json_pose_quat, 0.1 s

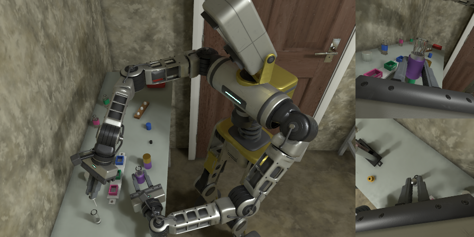R 643 -53 170, 51 15 -84, 27 -96 0, 12. L 470 -65 99, -22 -98 0, -98 22 1, 30. Base. Camera 688 492 969, -41 -58 -71, -82 58 -1
{"right": {"position": [0.643, -0.053, 0.170], "rotation": [0.040, -0.951, -0.130, -0.276], "gripper": 0.012}, "left": {"position": [0.470, -0.065, 0.099], "rotation": [0.553, 0.443, -0.551, 0.440], "gripper": 0.030}, "base": [0.000, 0.000, 0.000]}

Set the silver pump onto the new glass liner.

{"right": {"position": [0.657, -0.049, 0.154], "rotation": [0.039, -0.951, -0.131, -0.277], "gripper": 0.009}, "left": {"gripper": 0.000}}
